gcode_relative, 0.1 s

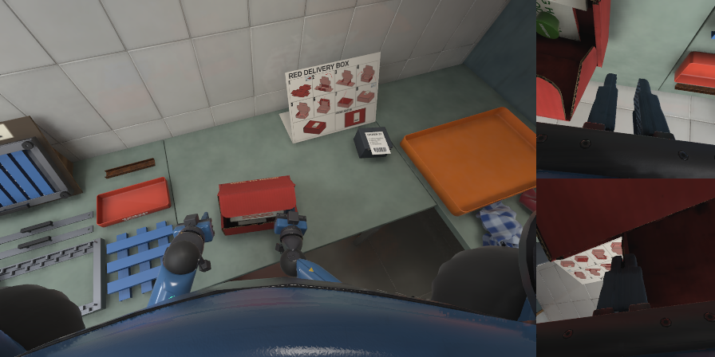R 429 -102 116, 96 -7 -29, 13 98 17, 2. L 369 180 173, 68 3 -73, -9 100 -4, 22. Base. Head -5 61. Camera 93 -5 888, 49 -4 -87, -8 -100 0

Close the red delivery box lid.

T1 G91 G1 X0.0 Y0.0 Z0.0 A0.0 B0.0 C0.0 S0.8
T2 G91 G1 X10.1 Y3.2 Z6.8 A-2.7 B2.8 C-0.8 S0.2
